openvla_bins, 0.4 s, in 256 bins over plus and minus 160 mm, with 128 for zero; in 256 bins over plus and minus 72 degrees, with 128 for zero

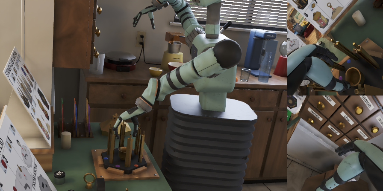R 3 -361 1824, -11 95 30, -99 -11 -2, 81, tips 13 -10 103, 18 89 104, 3 90 105. L -66 143 1284, -10 96 28, 94 -1 35, 53, tips 13 -6 105, 18 -72 105, 3 -72 106. Base. Camera 649, 11 -95 -30

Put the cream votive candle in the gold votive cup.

128 128 128 128 128 128 255 128 128 128 128 128 128 128 128 128 116 79 119 129 118 125 168 128 128 128 128 128 128 128 128 128 128 128 128
